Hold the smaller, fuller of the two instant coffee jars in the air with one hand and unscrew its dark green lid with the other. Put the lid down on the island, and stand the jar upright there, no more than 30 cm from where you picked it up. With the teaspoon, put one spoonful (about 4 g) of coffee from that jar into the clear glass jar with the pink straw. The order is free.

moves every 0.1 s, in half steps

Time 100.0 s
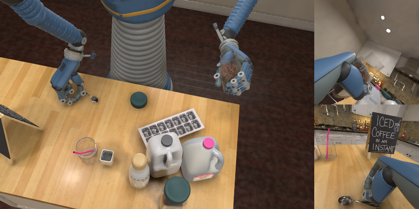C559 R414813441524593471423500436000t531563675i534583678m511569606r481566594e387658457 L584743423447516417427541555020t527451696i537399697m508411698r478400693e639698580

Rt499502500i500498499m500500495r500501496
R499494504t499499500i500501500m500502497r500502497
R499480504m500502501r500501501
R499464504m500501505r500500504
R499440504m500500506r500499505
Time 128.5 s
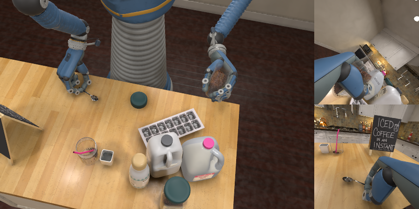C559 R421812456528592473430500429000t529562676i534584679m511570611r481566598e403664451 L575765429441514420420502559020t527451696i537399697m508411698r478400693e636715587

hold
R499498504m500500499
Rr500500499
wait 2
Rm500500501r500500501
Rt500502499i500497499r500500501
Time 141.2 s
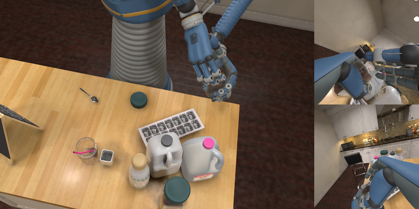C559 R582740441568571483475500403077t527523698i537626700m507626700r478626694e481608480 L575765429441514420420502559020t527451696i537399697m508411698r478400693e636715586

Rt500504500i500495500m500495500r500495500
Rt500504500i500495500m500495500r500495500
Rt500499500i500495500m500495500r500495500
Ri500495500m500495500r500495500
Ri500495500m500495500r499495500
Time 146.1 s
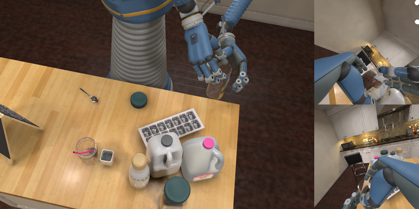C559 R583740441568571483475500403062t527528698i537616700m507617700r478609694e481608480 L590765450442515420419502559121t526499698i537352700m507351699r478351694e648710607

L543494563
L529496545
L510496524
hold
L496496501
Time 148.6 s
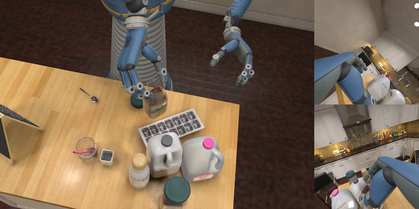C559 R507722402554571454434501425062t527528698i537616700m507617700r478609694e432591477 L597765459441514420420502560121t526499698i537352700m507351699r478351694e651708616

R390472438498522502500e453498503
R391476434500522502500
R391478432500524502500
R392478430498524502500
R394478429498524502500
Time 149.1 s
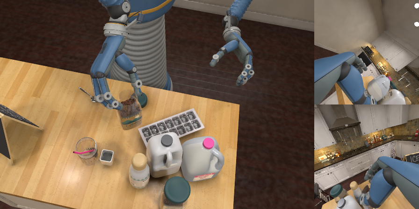C559 R482718386546571446423501436062t527528698i537616700m507617700r478609694e418590479 L597765459441514420420502560121t526499698i537352700m507351699r478351694e651708616

R394478429498524502500
R394478429498522502500
R393478431498522502500
R393478431498522502500e484518487
R398480429498524502500e490520484
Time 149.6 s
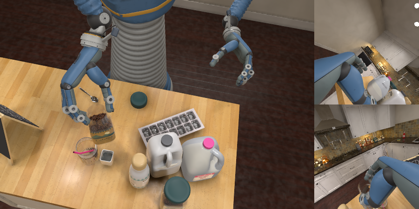C559 R457715369536571440414502450062t527528698i537616700m507617700r478609694e408591480 L597765459441514420420502560121t526499698i537352700m507351699r478351694e651708616

R400484426498524502500
R405490420498524502500
R412498415498522502500
R414506414498522502500
R424522419496520501500
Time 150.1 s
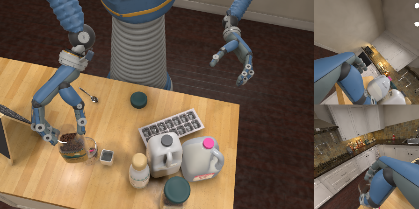C559 R436716349526572435406502465062t527528698i537616700m507617700r478609694e406596476 L597765459441514420420502560121t526499698i537352700m507351699r478351694e651708617

R433538427495516503500
R445560439495512503500
R455578450496508501500
R469590465
R477596476
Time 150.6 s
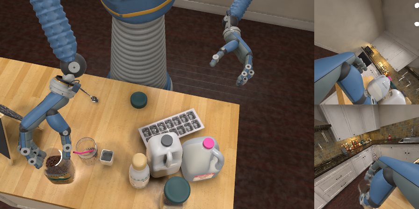C559 R424734335521571433404501471062t527528698i537616700m507617700r478609694e409611465 L597765459441514420420502560121t526499698i537352700m507351699r478351694e651708617

R488596486
R493594493
R500588498
R502584500
R504578503
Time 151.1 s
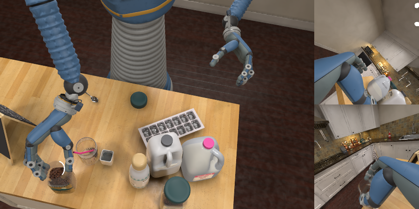C559 R422756332521571432404501472062t527528698i537616700m507617700r478609694e413627457 L597765459441514420420502560121t526499698i537352700m507351699r478351694e652708617

R504570503500500500500
R503556505
R505540505
R503524507
R503512507
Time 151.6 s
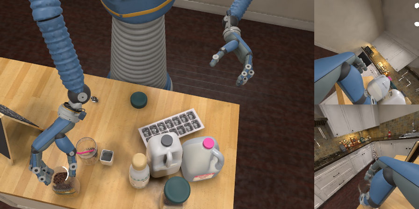C559 R423768332520571432404501472062t527528698i537616700m507617700r478609694e416638453 L597765459441514420420502560121t526499698i537352700m507351699r478351694e652708617

R501502506
hold
Rt502533493
hold
hold
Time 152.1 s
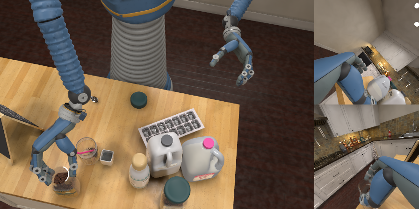C559 R423769332521571432404501472062t527528698i537616700m507617700r478609694e416639452 L597765459441514420420502560121t526499698i537352700m507351699r478351694e651708617

hold
hold
R501490508
R503490509
hold
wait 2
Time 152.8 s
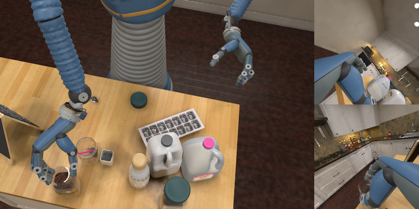C559 R423768333521571432404501472062t526528698i537616700m507617700r478609694e417638453 L597765459441514420420502560121t526499698i537352700m507351699r478351694e651708617

hold
R499494506
R499498506
R499500506t504533494i499479496m500487496
R499502504
R501492506
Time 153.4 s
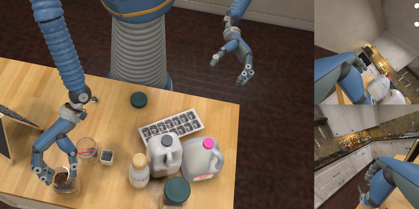C559 R423769332520571432404500472062t527528698i537616700m507617700r478609694e417639452 L597764459441514420420502560121t526499698i537352700m507351699r478351694e651708617

R501492506
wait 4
R499494504t502520497i499487498m501492498
Rt500503500i500498500m500499500
Rt500499500i500501500m500501500r500501500
Rt500498500i500502500m500503500r500503500
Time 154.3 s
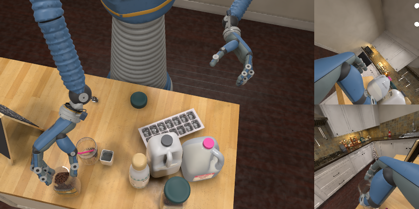C559 R423769332520571432404501472066t527525698i537618701m507618700r478609694e417639452 L597765459441514420420502560121t526499698i537352700m507351699r478351694e651708617

Rt500497500i500503500m500504500r500505500
Rt500495500i500508500m500507500r500509500
Rt500489500i500517499m500513500r500522500
Rt500489499i500516499m500514499r500522500
Rt500493499i500509499
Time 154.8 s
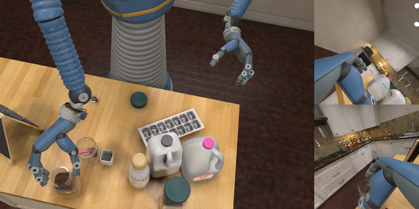C559 R423769333521571432404501472094t527514698i537635700m507634700r478634694e417639452 L597765459441514420420502560121t526499698i537352700m507351699r478351694e651708617

Rt500498500i500502500
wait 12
R499494506
R499492508
R496488512
R495478521
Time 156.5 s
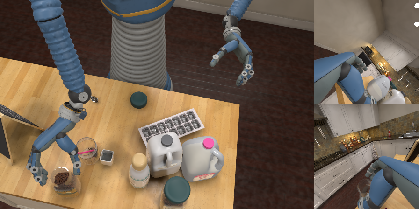C559 R423768333521571432404501472097t527513698i537636700m507636699r478636694e416638453 L597765459441514420420502560121t526499698i537352700m507351699r478351694e651708617

R491466533
R487452546
R483438558
R479426570
R476418577
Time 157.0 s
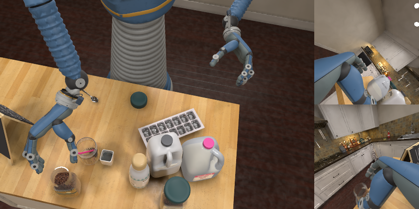C559 R420758343521570432404500472096t527513698i537636700m507636699r478636694e409626458 L597765459441514420420502560121t526499698i537352700m507351699r478351694e651708617

R475416579
R479422572
R483440556
R488460539
hold
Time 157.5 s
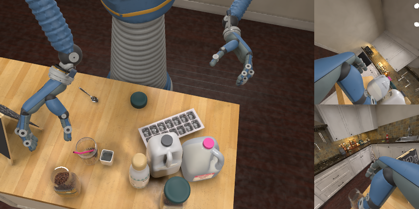C559 R416743357521570432404501471096t527513698i537636700m507636699r478636694e399611468 L597764459441514420420502560121t526499698i537352700m507351699r478351694e651708617

R499492508
R499496504
hold
hold
hold
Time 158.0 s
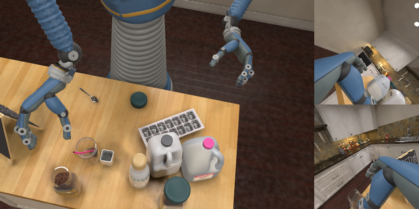C559 R416742358521571432404501472096t527513698i537636700m507636699r478636694e399610468 L597765459441514420420502560121t526499698i537352700m507351699r478351694e651708616

R499494504
hold
hold
hold
hold
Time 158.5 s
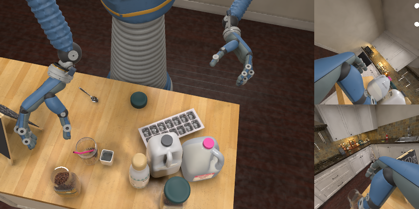C559 R416742358521571432404501472096t527513698i537636700m507636699r478636694e399610468 L597765459441514420420502560121t526499698i537352700m507351699r478351694e651708617

hold
hold
hold
hold
hold
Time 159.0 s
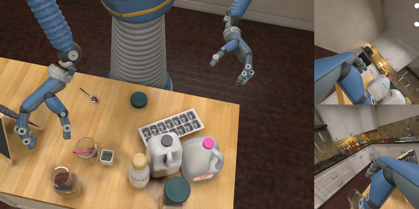C559 R416742358521571432404501472096t527513698i537636700m507636699r478636694e399610468 L597765459441514420420502560121t526499698i537352700m507351699r478351694e651708617

done
